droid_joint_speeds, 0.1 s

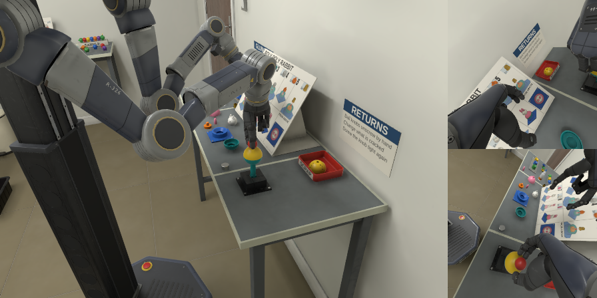R joints -20 47 -43 61 44 -84 -45, 416 140 155, 6 -31 -95, -19 93 -31, 34, tips 15 22 125, 24 71 126, 6 71 125, -10 40 66, -22 39 59. L joints -25 15 77 117 14 -96 -49, 376 376 209, 0 0 -100, -100 -4 0, 74, tips 15 -2 124, 24 -91 125, 7 -91 125, -10 -40 66, -21 -39 59. Torso joints 725. Base. Camera 525 -624 613, -21 82 -53, 98 20 -7

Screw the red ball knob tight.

[-0.19, 0.35, -0.17, -0.54, 0.53, -0.41, -2.07, 0.64, 0.000, 0.000, 0.000, 0.000, 0.000, 0.000, 0.000, 0.000, 0.000, 0.000, 0.000, 0.000, 0.000, 0.000, 0.000, -0.01, 0.00, 0.00, 0.00, 0.00, 0.00, 0.00, 0.23, 0.000, 0.000, 0.000, 0.000, 0.000, 0.000, 0.000, 0.000, 0.000, 0.000, 0.000, 0.000, 0.000, 0.000, 0.000, 0.000, 0.000, 0.000, 0.00]
